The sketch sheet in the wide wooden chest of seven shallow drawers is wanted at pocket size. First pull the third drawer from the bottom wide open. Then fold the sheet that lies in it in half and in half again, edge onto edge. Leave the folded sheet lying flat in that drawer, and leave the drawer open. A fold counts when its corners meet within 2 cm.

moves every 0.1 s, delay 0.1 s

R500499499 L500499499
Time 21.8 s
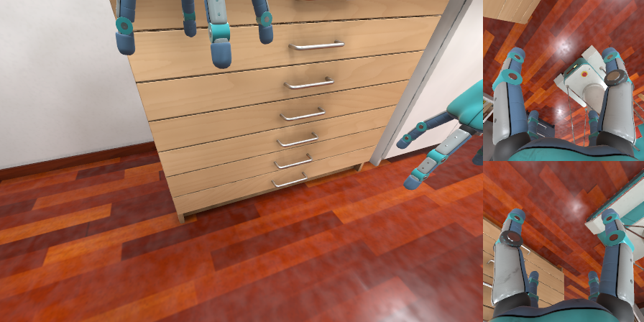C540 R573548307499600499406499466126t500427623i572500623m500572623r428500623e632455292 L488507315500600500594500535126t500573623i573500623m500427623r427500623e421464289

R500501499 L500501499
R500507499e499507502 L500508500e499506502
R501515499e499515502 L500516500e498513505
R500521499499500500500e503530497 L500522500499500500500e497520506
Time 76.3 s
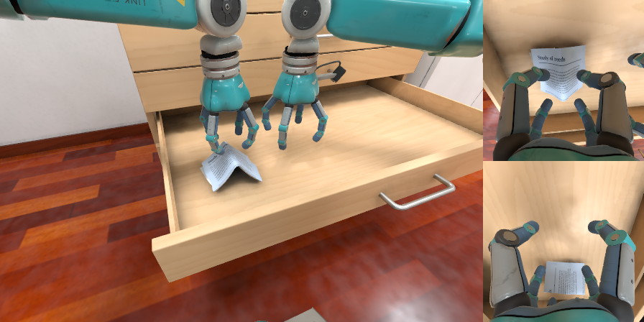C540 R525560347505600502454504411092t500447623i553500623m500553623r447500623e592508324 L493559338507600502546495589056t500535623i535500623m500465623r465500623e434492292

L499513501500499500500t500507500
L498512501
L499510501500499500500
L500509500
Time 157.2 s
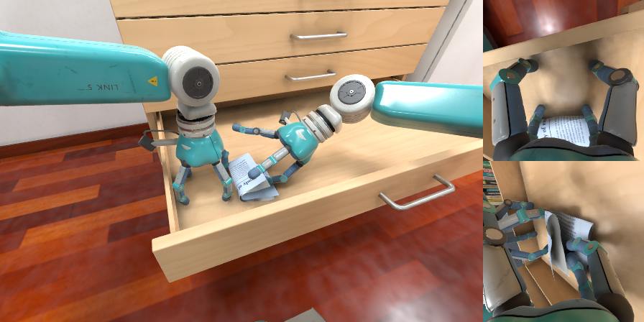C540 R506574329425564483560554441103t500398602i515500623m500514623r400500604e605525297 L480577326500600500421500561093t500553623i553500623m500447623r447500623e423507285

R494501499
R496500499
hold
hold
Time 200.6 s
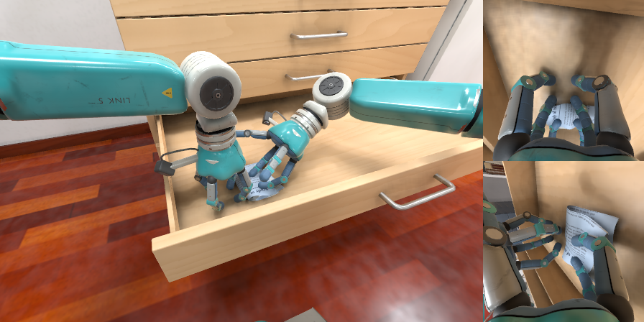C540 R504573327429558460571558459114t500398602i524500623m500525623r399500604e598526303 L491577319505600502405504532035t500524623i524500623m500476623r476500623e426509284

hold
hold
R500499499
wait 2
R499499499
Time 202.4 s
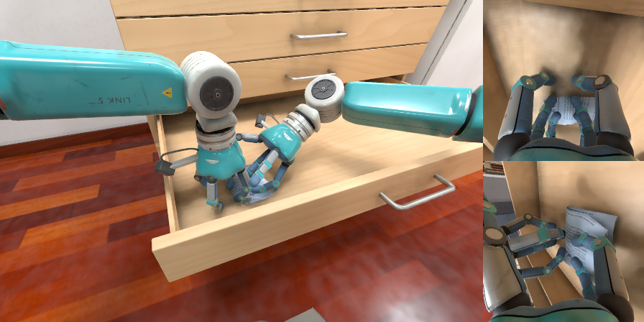C540 R500573325429559461571558459114t500398602i524500623m500525623r399500604e595527303 L490577319505600502405504532036t500525623i524500623m500476623r476500623e426509284

L501499500r499500501
L501498500
L499495499
R500498499 L497491498
R500496500 L497485498t500499499
R501493500 L497481498
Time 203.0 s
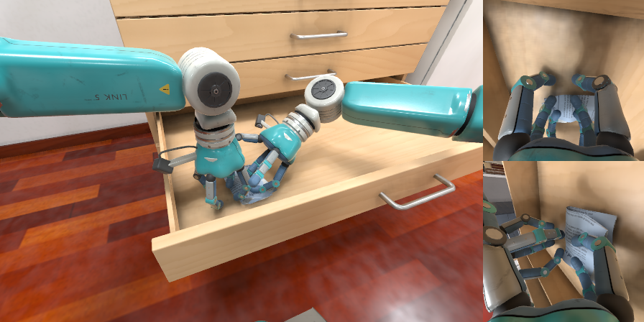C540 R500573325429559461571558459114t500398602i524500623m500525623r399500604e596527303 L490575319505600502405504532037t500525624i524500623m500475623r475500624e424508285

R502488501 L497480498
R504485502 L497481498500501501500
R509483504 L501486500500507501500
R514481507 L504493501500514501500
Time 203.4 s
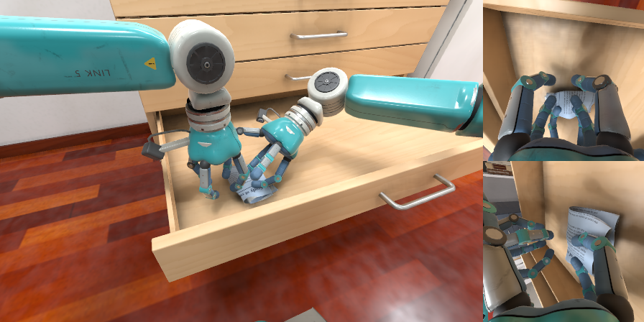C540 R502568325429558461571558459114t500398602i524500623m500525623r399500604e598525304 L489567318504600502406503534036t500524623i524500623m500475623r475500624e422505286

R522481511 L506497501500517500500
R529482514 L506497501501517500500
R532486515 L505497501501517501500
R532489516 L505497501501517501500
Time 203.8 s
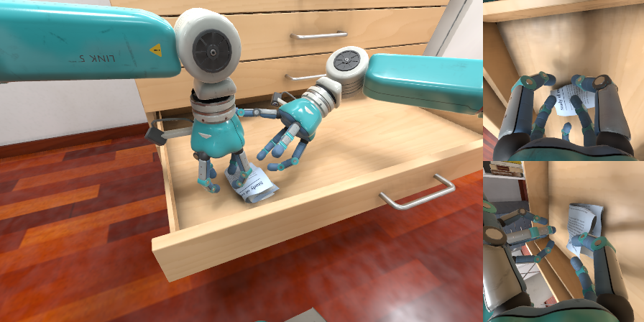C540 R512561331429559461571558459114t500398602i524500623m500525623r399500604e606519304 L491566319504600502417502556036t500524623i524500623m500475623r475500624e424502288

R528491514 L505496501500517500500
R522494511 L505496501500517500500
R513496507 L506497501501517501500
R506497503 L506497501501517501500
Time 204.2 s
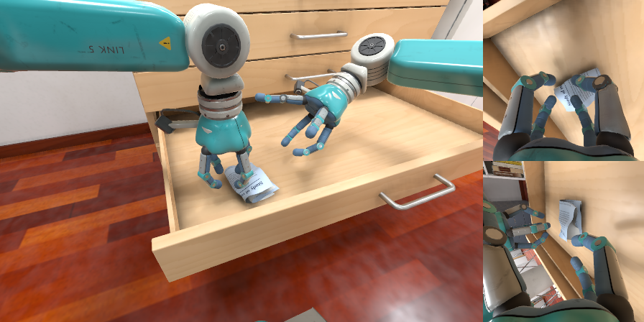C540 R523558336429559461571558459114t500398602i524500623m500525623r399500604e610515304 L493565320503600501435501576036t500524623i524500623m500475623r475500624e427500289

R503498501 L505497501501517501500
L505497501500516500500
L504497500500510500500
L501498500
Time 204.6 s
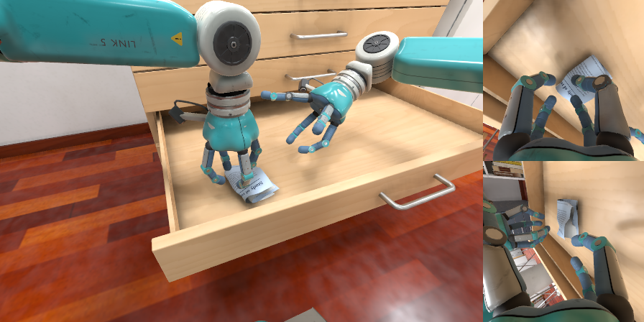C540 R524558337429558461571558459114t500398602i524500623m500525623r399500604e610515304 L496564320503600501455500589036t500524623i524500623m500475623r475500624e429498290

hold
hold
Lt500517501i494500501m500490501r492500500
Lt500522503m500488502
Lt500523502i494500501m500488502r492500500
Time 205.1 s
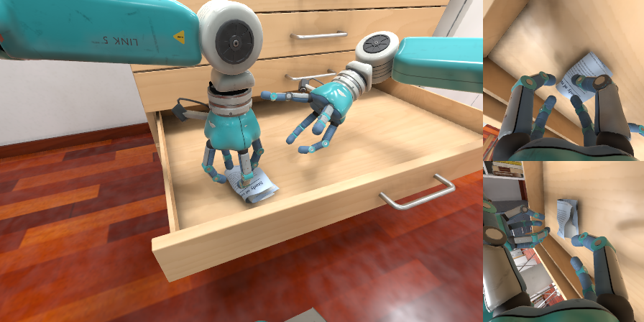C540 R524558337429558461571558459114t500398602i524500623m500525623r399500604e610515304 L496564320503600501455500590048t500532624i522500624m500471624r472500624e429498290

Lt500523498i492500499m500488500r491500499
Lt500523497i494500499m500490500
Lt500523495m500490499
Lt500517496m500490499r498500500
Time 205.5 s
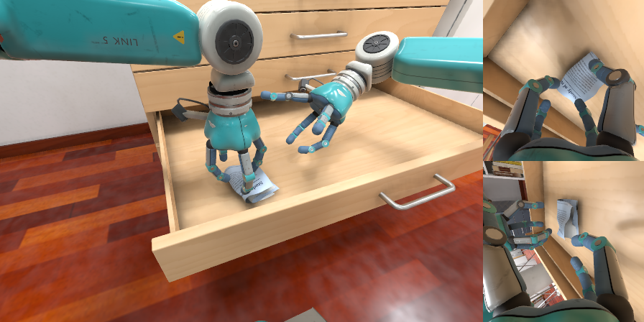C540 R524558337429558461571558459114t500398602i524500623m500525623r399500604e610515304 L496564320503600501455500589085t500558624i515500624m500459625r464500623e429498290

Lt500513496m500491499
Lt500510497m500493499
Lt500509497m500496499
Lt500508497
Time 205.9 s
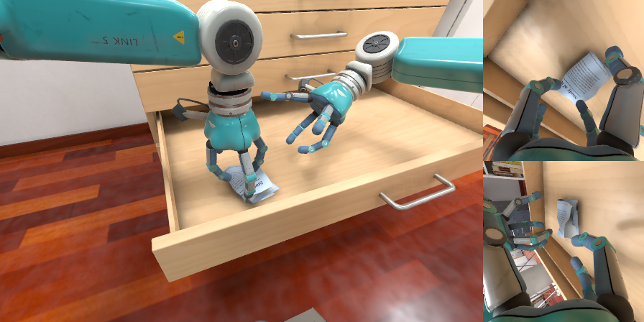C540 R524558337429558461571558459114t500398602i524500623m500525623r399500604e610515304 L496564320503600501455500589117t500579619i513500623m500448624r462500623e429498290

Lt500508496
L500499500t500508496
L500505499t500507495
L500512498499500499500t500507495
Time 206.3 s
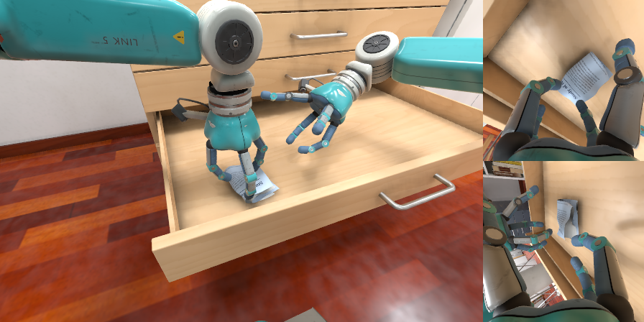C540 R524558337429558461571558459114t500398602i524500623m500525623r399500604e610515304 L495564320503600501455500589126t500589614i513500623m500447623r462500623e429499289

L499515498t500506495
L499514499499500499500t500504497
L499510499499500499500
L500507499
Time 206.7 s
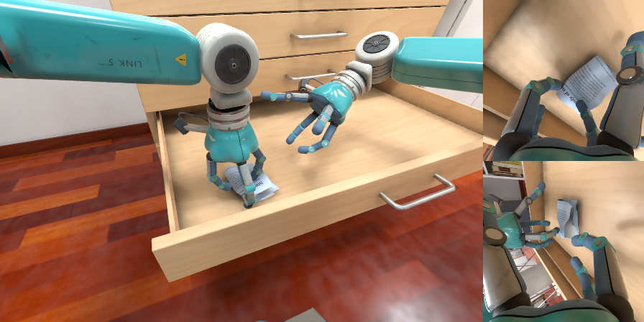C540 R524558337429558461571558459114t500398602i524500623m500525623r399500604e610515304 L495571320504600500455502590126t500596609i513500623m500447623r462500623e430502288

L500506500
L500506500
L500506499
L500505499
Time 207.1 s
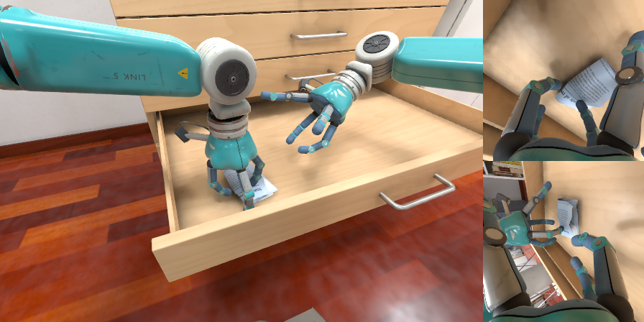C540 R524558337429558461571558459114t500398602i524500623m500525623r399500604e610515304 L495574320504600499455503589126t500596609i513500623m500447623r462500623e431504287

L500503500
hold
hold
hold
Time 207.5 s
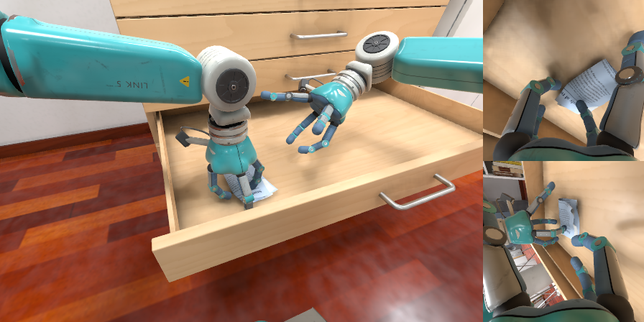C540 R524558337429558461571558459114t500398602i524500623m500525623r399500604e610515304 L495576320505600499455503589126t500596609i513500623m500447623r462500623e431504287

L500500499
L500501499
L500502500
L500502500
hold
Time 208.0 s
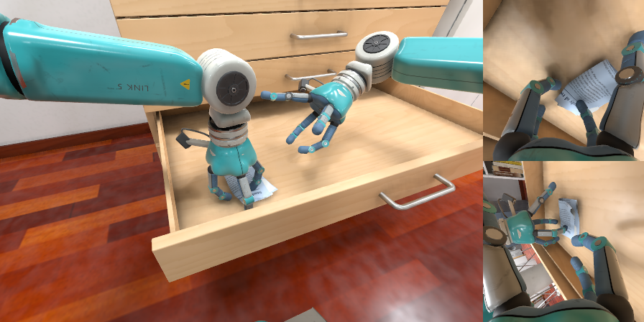C540 R524558337429558461571558459114t500398602i524500623m500525623r399500604e610515304 L495577320505600499455503589126t500596609i513500623m500447623r462500623e431505287

hold
hold
hold
L500500500
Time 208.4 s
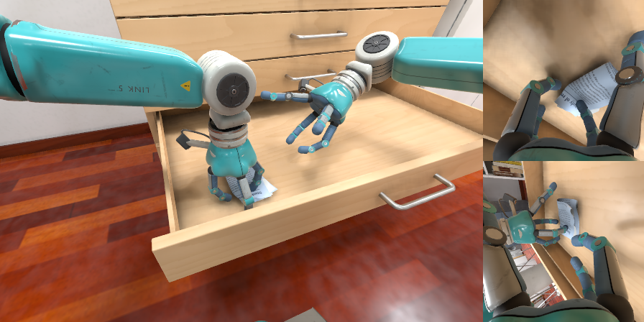C540 R524558337429558461571558459114t500398602i524500623m500525623r399500604e610515304 L495577320505600499455503589126t500596609i513500623m500447623r462500623e431505287

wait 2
Lr509500500
Lr508500501
Lr508500501
Lr508500500
Lr508500500
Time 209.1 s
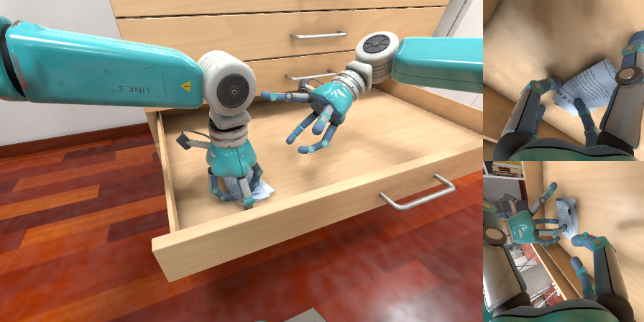C540 R524558337429558461571558459114t500398602i524500623m500525623r399500604e610515304 L495577320505600500455502589126t500596609i513500623m500447623r469500624e431505286

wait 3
Lr503500499
hold
hold
Lr507500500
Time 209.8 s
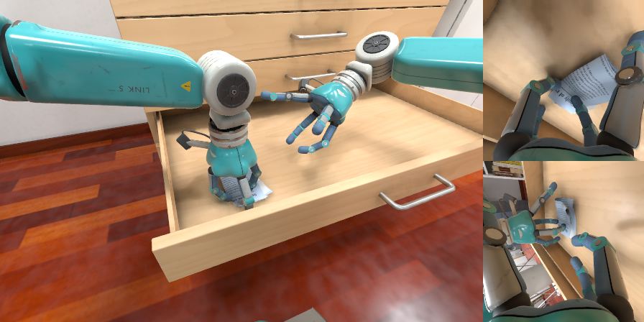C540 R524558337429558461571558459114t500398602i524500623m500525623r399500604e610515304 L495577320505600500455503589126t500596609i513500623m500447623r475500623e431505286

hold
Lr507500500
Lr508500499
Li498500499
Li496500499
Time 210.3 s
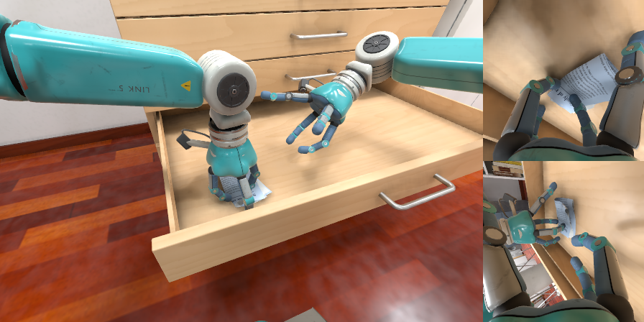C540 R524558337429558461571558459114t500398602i524500623m500525623r399500604e610515304 L495577320505600500455502589126t500596609i515500624m500447623r479500624e431505287

Li495500498
Li494500498
hold
Li494500497
hold
